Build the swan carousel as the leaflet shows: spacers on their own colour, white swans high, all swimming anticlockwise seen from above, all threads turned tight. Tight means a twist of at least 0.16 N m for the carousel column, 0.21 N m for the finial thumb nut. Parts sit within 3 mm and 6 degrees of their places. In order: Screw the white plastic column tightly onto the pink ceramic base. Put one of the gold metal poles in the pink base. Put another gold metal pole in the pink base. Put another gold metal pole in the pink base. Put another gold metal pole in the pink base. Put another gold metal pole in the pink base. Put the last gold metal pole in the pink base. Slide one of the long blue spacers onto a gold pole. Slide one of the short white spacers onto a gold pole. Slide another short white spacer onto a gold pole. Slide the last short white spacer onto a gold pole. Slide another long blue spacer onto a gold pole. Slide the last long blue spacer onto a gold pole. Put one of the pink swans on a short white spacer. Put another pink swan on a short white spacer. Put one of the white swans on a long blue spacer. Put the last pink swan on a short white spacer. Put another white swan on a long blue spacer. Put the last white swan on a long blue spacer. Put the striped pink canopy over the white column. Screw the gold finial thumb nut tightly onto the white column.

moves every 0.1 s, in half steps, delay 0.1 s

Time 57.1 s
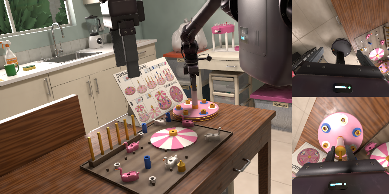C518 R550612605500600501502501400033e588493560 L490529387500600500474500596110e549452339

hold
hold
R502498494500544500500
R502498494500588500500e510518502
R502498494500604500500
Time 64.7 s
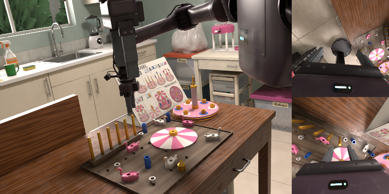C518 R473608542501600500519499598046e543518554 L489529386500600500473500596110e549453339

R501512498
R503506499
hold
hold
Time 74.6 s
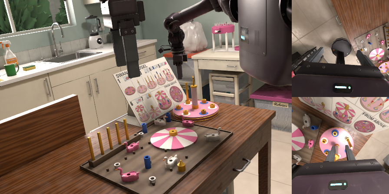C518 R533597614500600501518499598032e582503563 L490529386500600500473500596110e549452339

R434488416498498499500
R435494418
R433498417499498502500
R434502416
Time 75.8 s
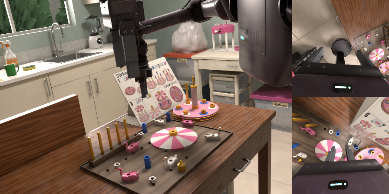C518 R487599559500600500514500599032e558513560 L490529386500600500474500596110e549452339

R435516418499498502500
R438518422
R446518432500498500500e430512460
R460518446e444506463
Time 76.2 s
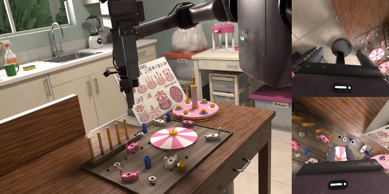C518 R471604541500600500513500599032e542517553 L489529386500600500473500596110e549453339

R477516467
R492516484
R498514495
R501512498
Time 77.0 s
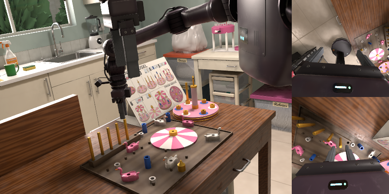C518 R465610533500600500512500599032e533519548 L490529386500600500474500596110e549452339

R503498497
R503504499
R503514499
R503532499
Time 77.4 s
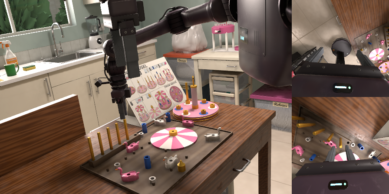C518 R465610533500600500512500599032e533520548 L490529386500600500473500596110e549452339

R503546499
R503548497
R503540499
R503524499
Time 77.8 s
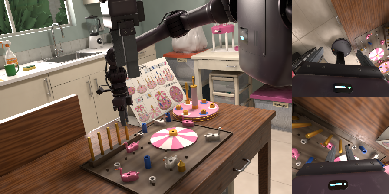C518 R465620533500600500512500599032e532523546 L490529386500600500473500596110e549452339

R503510497
hold
hold
R501498498
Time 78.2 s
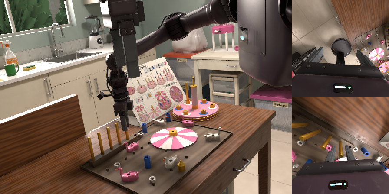C518 R465624533500600500512500599032e532525545 L490529386500600500473500596110e549452339

hold
R503498499500500500468
hold
hold
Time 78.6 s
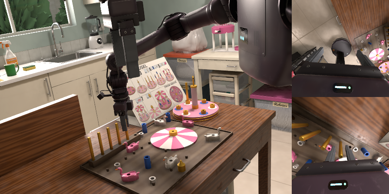C518 R465624533500600500512500599032e531525545 L490529386500600500473500596110e549452339

hold
hold
hold
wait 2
R503484499
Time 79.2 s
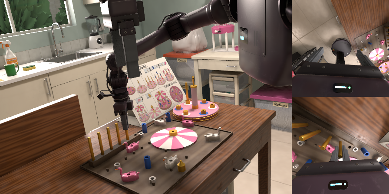C518 R465624533500600500512500599011e531525545 L490529386500600500474500596110e549452339

R503468499
R503454499
R506450500
R516452513
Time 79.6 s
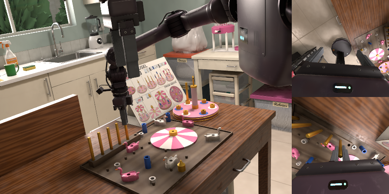C518 R465617533500600500512500599011e533523546 L490529386500600500473500596110e549452339

R529458529
R544466549
R557472565
R563478572
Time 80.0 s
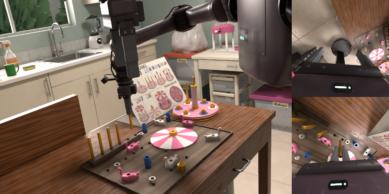C518 R472608542500600500512500599011e540519552 L490529386500600500473500596110e549452339

R564482570
R564486570
R565488573
R565490573
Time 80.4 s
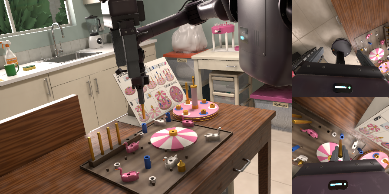C518 R486605559500600500512500599011e555514559 L490529386500600500474500596110e549452339

R563494572
R565498573
R565498573
R563498572
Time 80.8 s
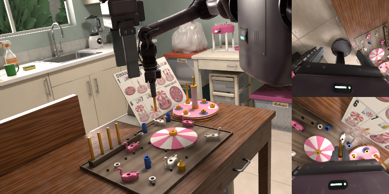C518 R502604577500600500512500599011e569509562 L490529386500600500473500596110e549452339

R563500572
R565502573
R566504571e523496501
R564506570e514502502
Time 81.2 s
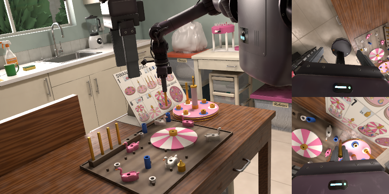C518 R514605592500600500512500599011e575506563 L490529386500600500474500596110e549452339

R560506569
R551506559
R543508546
R528508527
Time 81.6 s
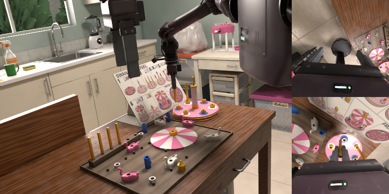C518 R527607606500600500512500599011e578506563 L490529387500600500474500596110e549453339

R512510512
R506512502
R503512497
hold
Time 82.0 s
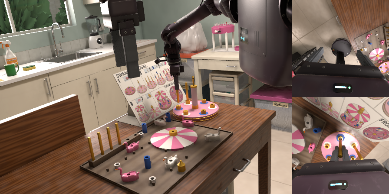C518 R529610609500600500512500599011e577507563 L490529386500600500473500596110e549453339

hold
R503498499
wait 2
R501502498
R501506498
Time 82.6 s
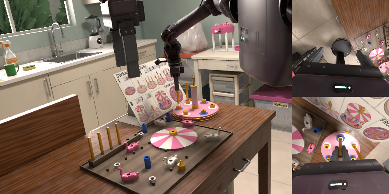C518 R529611609500600500512500599011e577507563 L490529386500600500473500596110e549453339

R501508498
R501508498
R503508497
R503508497
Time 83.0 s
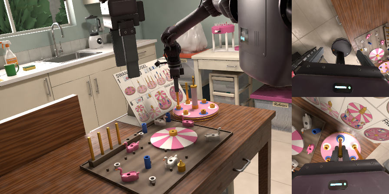C518 R529613609500600500512500599011e576508563 L490529386500600500473500596110e549453339

R502508496
R501508498
R503510499
R503510497
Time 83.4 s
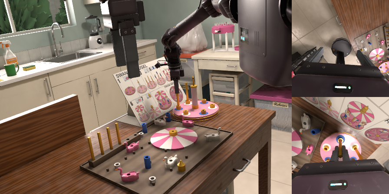C518 R529616609500600500512500599011e575508563 L490529386500600500474500596110e549453339

R503508497
R503508497
R502506496
hold
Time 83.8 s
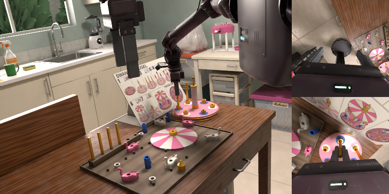C518 R529618609500600500512500599011e574509563 L490529386500600500473500596110e549453339

hold
R503498497500498500521
hold
hold
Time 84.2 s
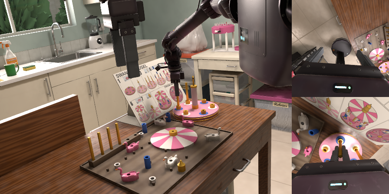C518 R529619609500600500512500599011e573509563 L490529386500600500473500596110e549453339

hold
hold
hold
hold
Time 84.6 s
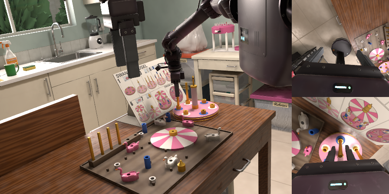C518 R529619609500600500511500599032e573509563 L490529386500600500473500596110e549453339

hold
R502480496
R502460496
R503446499
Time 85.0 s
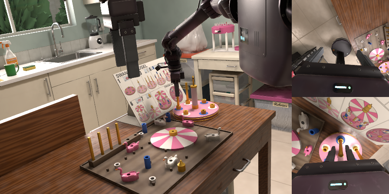C518 R529617609500600500511500599032e574509563 L490529386500600500473500596110e549453339

R501442498
R499444493
R490448483
R472456462
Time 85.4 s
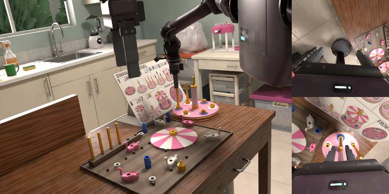C518 R529605609500600500511500599032e579505563 L490529386500600500473500596110e549453339

R456466445
R444474431
R438482422
R436488419
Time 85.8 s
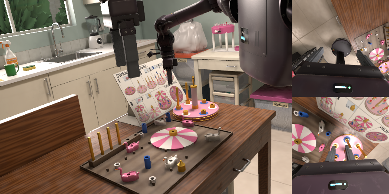C518 R519598598500600500511499599032e580505563 L490529386500600500473500596110e549453339

R435492418
R436496419
R436500419
R436504419
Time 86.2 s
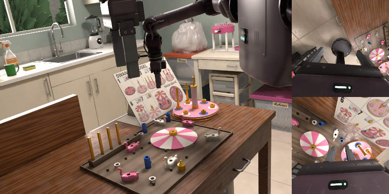C518 R504596580500600501511499599032e573507563 L490529386500600500473500596110e549453339

R436504419
R436508419499500502500e437516489
R436510419e433514483
R436510419e425516477
